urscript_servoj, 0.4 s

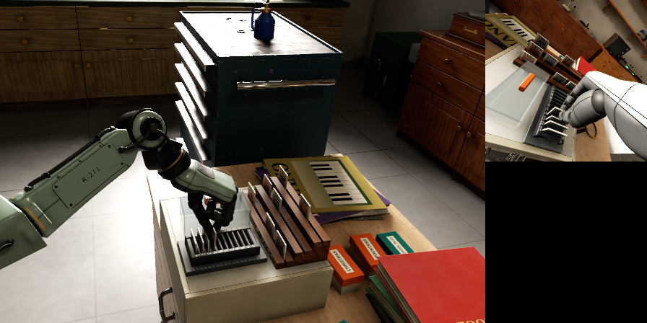R joints -43 4 103 -28 -79 41, 507 280 202, 4 -4 -100, 100 -2 4, 0, tips 19 47 148, 23 64 150, 8 55 76, -13 52 68. Torso joints 672. Base. Camera 416 -412 771, 17 84 -51, 98 -16 7
servoj([-0.7463, 0.0638, 1.8033, -0.4908, -1.3791, 0.7237])
rq_move(255)
set_thumb([0.019, 0.047, 0.148])
set_index([0.023, 0.064, 0.150])
set_middle([0.008, 0.055, 0.076])
set_ring([-0.013, 0.052, 0.068])
set_torso([0.672])
set_base([0.000, 0.000, 0.0000])

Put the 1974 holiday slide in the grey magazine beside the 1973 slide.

servoj([-0.7333, 0.0478, 1.8094, -0.4730, -1.3510, 0.7297])
set_thumb([0.019, 0.046, 0.148])
set_index([0.022, 0.066, 0.150])
set_base([0.000, 0.000, 0.0001])
